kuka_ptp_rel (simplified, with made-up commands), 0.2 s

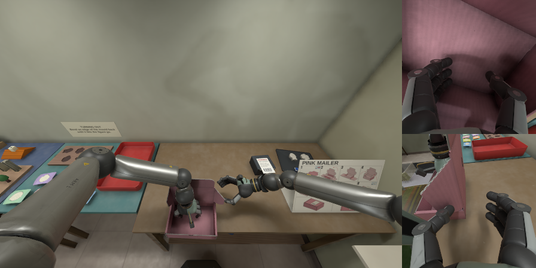R joints 54 59 -93 99 -21 29 127, 449 -110 136, 3 88 -47, 100 -3 1, 61, tips 0 -38 144, 23 41 147, 0 41 146, -23 41 147. L joints 71 19 -115 99 -61 -23 93, 388 64 20, 1 -1 -100, -25 97 -1, 65, tips 0 42 145, 23 -40 147, 0 -41 147, -23 -41 147. Torso joints 866. Base. Head 0 41. Camera 136 -2 800, 75 0 -66, 0 -100 0

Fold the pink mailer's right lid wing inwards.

R: PTP_REL {A1 -1.30, A2 -0.40, A3 0.24, A4 2.64, A5 0.90, A6 -3.16, A7 0.40}
R: GRIP(67.4)
R: SET_thumb({thumb_x 0.0, thumb_y -1.8, thumb_z 0.2})
L: PTP_REL {A1 -0.01, A2 0.02, A3 0.00, A4 -0.03, A5 0.04, A6 0.03, A7 -0.06}
L: GRIP(71.0)
L: SET_thumb({thumb_x 0.0, thumb_y 0.9, thumb_z -0.8})
L: SET_index({index_x 0.0, index_y -1.2, index_z -0.1})
